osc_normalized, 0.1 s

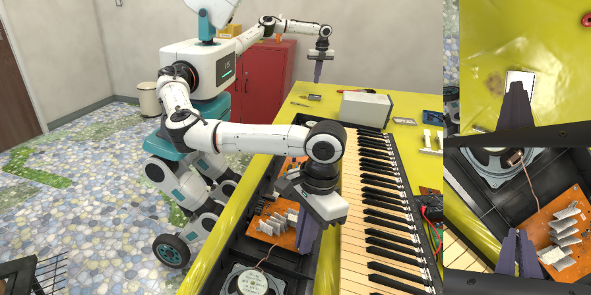R 526 -535 38, 0 0 -100, -66 75 0, 6. L 459 601 94, 0 0 -100, 97 25 0, 0. Base. Camera 506 -974 516, -32 81 -50, 93 36 0

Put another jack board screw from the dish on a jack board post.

[0.004, -0.008, 0.000, 0.002, -0.005, -0.296, 0.91, 0.000, 0.000, 0.000, 0.000, 0.000, 0.000, 1.00, 0.000, 0.000, 0.000]
